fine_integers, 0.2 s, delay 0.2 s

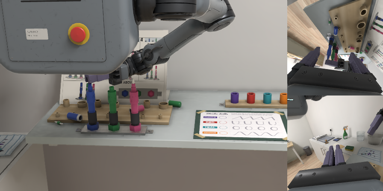R 361 69 189, -72 69 -4, 69 72 0, 9. L 456 215 200, -26 -55 -79, 90 -43 0, 94. Base. Camera -1018 -364 621, 93 17 -33, 17 -98 -4
36059,6877,18886,-6099,-15293,-5864,853,45615,21508,20024,22704,14289,-7781,9400,0,0,0

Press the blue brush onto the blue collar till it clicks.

35984,6822,18019,-6164,-15405,-5813,926,45611,21480,19975,22705,14289,-7783,9400,-7,-22,1
